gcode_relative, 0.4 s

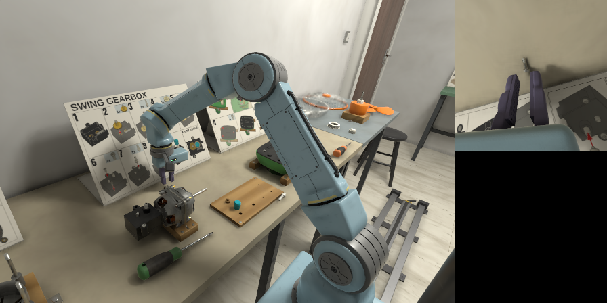R 593 71 35, -11 1 -99, 17 99 0, 16. Base. Camera 16 458 509, 57 -67 -47, -73 -68 7

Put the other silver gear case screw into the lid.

G91 G1 X-1.9 Y-0.2 Z-9.5
